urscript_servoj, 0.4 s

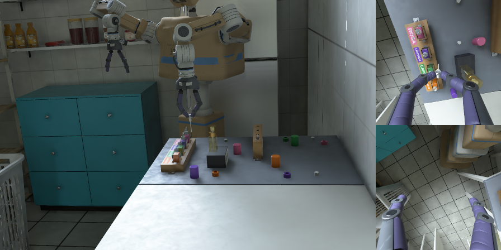R joints 132 42 -105 126 -83 33 82, 308 -269 307, 0 0 -100, 0 100 0, 126, tips 0 -74 146, 0 74 147. L joints 109 26 -122 71 -73 23 63, 476 311 180, -1 0 -100, -32 95 0, 7, tips 0 12 146, 0 -12 146. Torso joints 563. Base. Camera 1704 1317 581, -74 -61 -27, -62 78 -7
servoj([2.3054, 0.7296, -1.8269, 2.1998, -1.4517, 0.5685, 1.4376]) # right
rq_move(0) # right
set_thumb([0.000, -0.074, 0.146]) # right
set_index([0.000, 0.074, 0.147]) # right
servoj([1.8947, 0.4588, -2.1273, 1.2443, -1.2709, 0.4038, 1.0931]) # left
rq_move(241) # left
set_thumb([0.000, 0.012, 0.146]) # left
set_index([0.000, -0.012, 0.146]) # left
set_torso([0.563])
set_base([0.000, 0.000, 0.0000])

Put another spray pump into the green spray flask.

servoj([2.3061, 0.7311, -1.8259, 2.2022, -1.4511, 0.5699, 1.4391]) # right
servoj([1.7753, 0.1586, -2.3184, 0.6837, -1.2300, 0.6673, 0.8965]) # left
rq_move(255) # left
set_thumb([0.000, 0.005, 0.143]) # left
set_index([0.000, -0.003, 0.142]) # left
